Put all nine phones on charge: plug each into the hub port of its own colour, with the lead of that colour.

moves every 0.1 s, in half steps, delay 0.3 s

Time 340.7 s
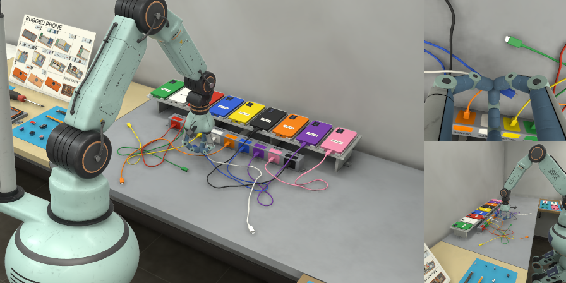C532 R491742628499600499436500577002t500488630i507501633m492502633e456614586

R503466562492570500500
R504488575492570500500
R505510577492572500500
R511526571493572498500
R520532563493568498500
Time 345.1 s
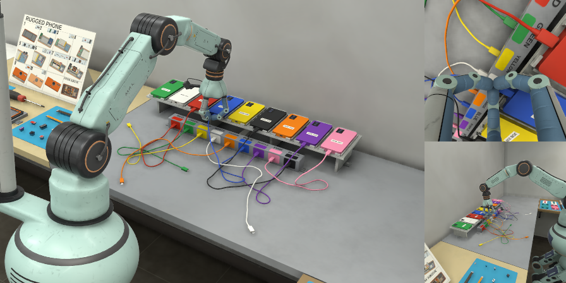C532 R500734663492599490557513581004t500488632i508501632m491501632e462635603

Ri500502501
Rt500500499i499499500m501499500
hold
hold
R499494501i499499500
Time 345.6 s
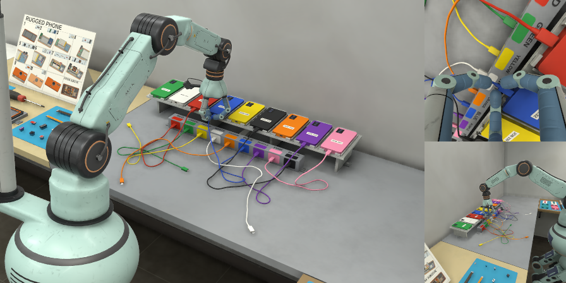C532 R500734663492599490557512581015t500486633i514509633m487508632e462635603

R500486497i499499500
R502480485499506499500
R506476465499516499500
R513476431500528497500
R520478400499540496500t500498500i501501500m499501500
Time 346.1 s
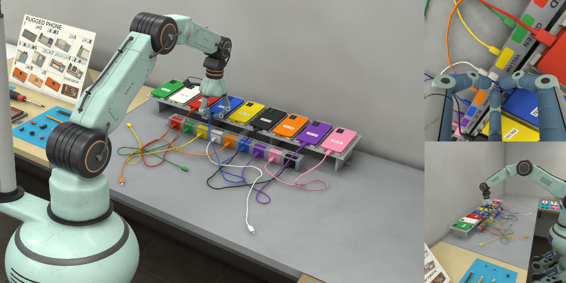C532 R500732663492599490558513581014t500486632i513508633m487507633e462634603

R522486388497550494500
R523496383498558491500
R523500386496560493500m499500500
R522498385496562493500
R522498385497562494500
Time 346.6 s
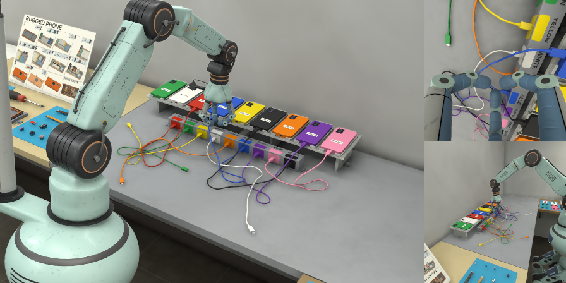C532 R505727640493599493583510555015t500484632i513508633m487508633e461620590

R522500385499562493500
R523502386497560494500
R523504386497560494500
R521512390499560496500
R520522389499560496500
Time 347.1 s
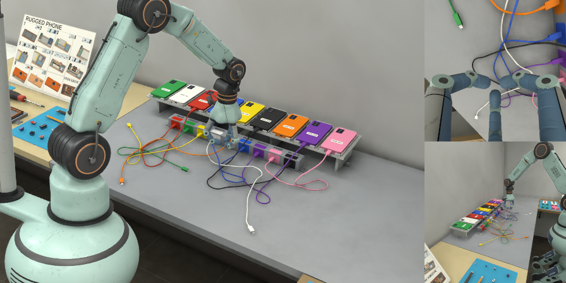C532 R511727608496600495600504499016t500484632i514508633m486508633e459608575

R522528388500560494500
R521530390500560494500
R521532393499560496500
R521532393499560496500
R521532396500560497500
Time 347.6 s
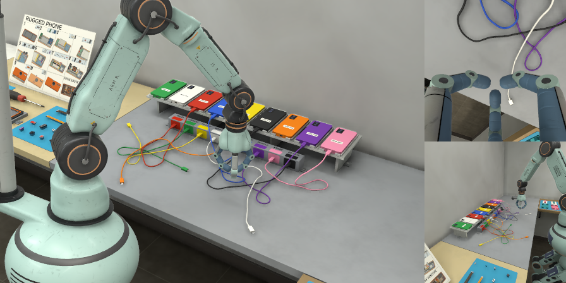C532 R517732576498600498583501444016t500484632i514508633m486508633e462605563

R519528406500556497500
R513522431500542497500
R509512459500524497500
R502506482499510499500
R502502496
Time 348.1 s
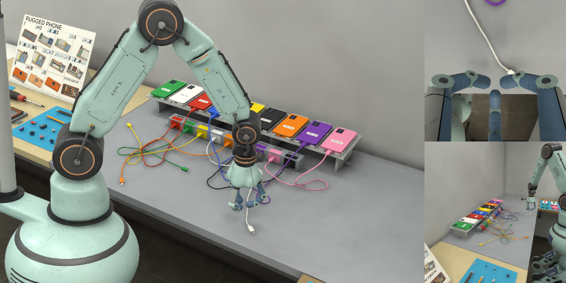C532 R523741549500600500541500409016t500484632i514508633m486508633e471607553

hold
hold
R508520509500502500500
R516544518500506500500
R515556516499506501500
